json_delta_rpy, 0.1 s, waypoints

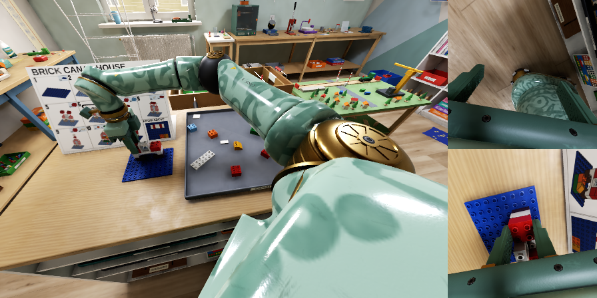R 624 -215 865, 0 0 -100, 68 -73 0, 30. L 396 240 666, 0 0 -100, 0 -100 0, 110. Base. Head -58 46. Camera 173 -68 1229, 37 -59 -72, -85 -53 0

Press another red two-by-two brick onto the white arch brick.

{"right": {"position": {"x": 0.0, "y": 0.0, "z": -10.0}, "rotation": {"roll": 0.0, "pitch": 0.2, "yaw": 0.0}, "grip": 0.17}, "left": {"position": {"x": 0.2, "y": -0.6, "z": -0.9}, "rotation": {"roll": 0.0, "pitch": 0.1, "yaw": 0.0}}, "head": {"pan": 0.2, "tilt": 0.0}}
